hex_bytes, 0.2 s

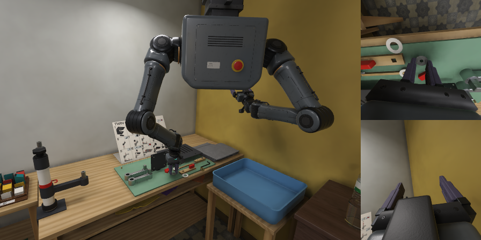R 392 107 1220, -10 -39 92, 99 -6 9, 94. L -29 598 1002, -5 99 14, -94 0 -35, 27. Base. Camera 1394, 1 26 97, 100 -2 0

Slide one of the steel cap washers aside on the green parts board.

800800800800800800000806800832800800800C65800800800
